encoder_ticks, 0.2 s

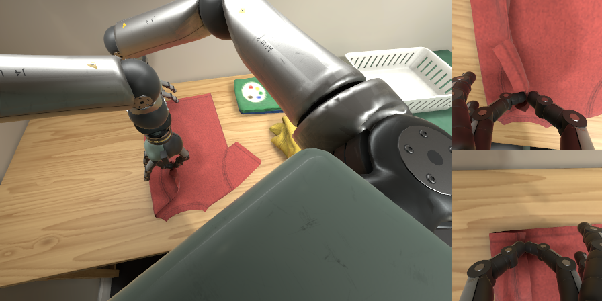R joints 101 13 -126 64 -58 1 -102, 742 -189 51, 36 -16 -92, -40 -92 1, 0, tips 0 -10 144, 23 77 145, 0 3 144, -23 78 145. L joints 110 -6 -112 99 -64 15 -99, 424 -91 78, 1 1 -100, -40 -92 -2, 0, tips 0 9 142, 23 -77 145, 0 -8 143, -23 -78 145. Torso joints 661. Base. Head -38 57. Camera 111 -44 594, 42 -33 -85, -62 -79 0
3193,2198,614,2776,1383,2054,882,0,0,-10,144,23,77,145,0,3,144,-23,78,145,3297,1978,772,3171,1319,2220,920,0,0,9,142,23,-77,145,0,-8,143,-23,-78,145,661,0,0,2048,1613,2702

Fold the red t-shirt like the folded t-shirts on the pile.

3189,2205,612,2783,1388,2048,882,0,0,0,138,23,77,146,0,-10,137,-23,78,145,3279,1958,764,3157,1327,2205,927,0,0,-13,129,23,-78,145,0,26,120,-23,-79,145,661,0,0,2048,1613,2702
